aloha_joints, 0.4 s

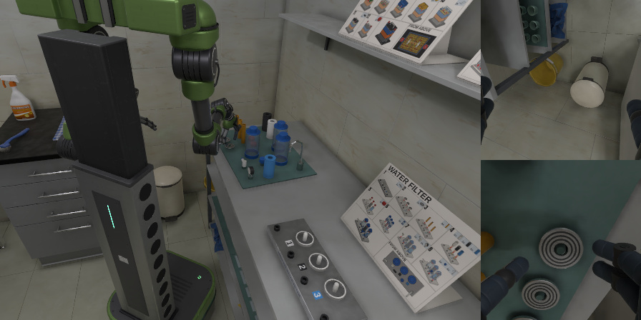R joints -18 13 85 -25 -66 -139, 590 -102 56, 0 0 -100, -94 33 0, 62, tips 0 -40 145, 12 39 146, -12 39 146. L joints 6 -32 144 -23 -109 -64, 301 256 156, 41 -17 -90, -51 78 -37, 126, tips 0 75 145, 12 -74 147, -12 -74 147. Torso joints 748. Base. Camera -696 -703 883, 77 32 -56, 40 -91 4
[0.106, -0.557, 2.508, -0.401, -1.897, -1.108, 1.00, 0.000, 0.075, 0.145, 0.012, -0.074, 0.147, -0.012, -0.074, 0.147, -0.312, 0.222, 1.478, -0.445, -1.146, -2.422, 0.49, 0.000, -0.040, 0.145, 0.012, 0.039, 0.146, -0.012, 0.039, 0.146, 0.748, 0.000, 0.000, 0.000]

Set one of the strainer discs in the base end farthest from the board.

[0.105, -0.557, 2.507, -0.401, -1.897, -1.108, 1.00, 0.000, 0.075, 0.145, 0.012, -0.074, 0.147, -0.012, -0.074, 0.147, -0.312, 0.224, 1.388, -0.464, -1.067, -2.380, 0.49, 0.000, -0.041, 0.145, 0.012, 0.039, 0.146, -0.012, 0.039, 0.146, 0.748, 0.000, 0.000, 0.000]
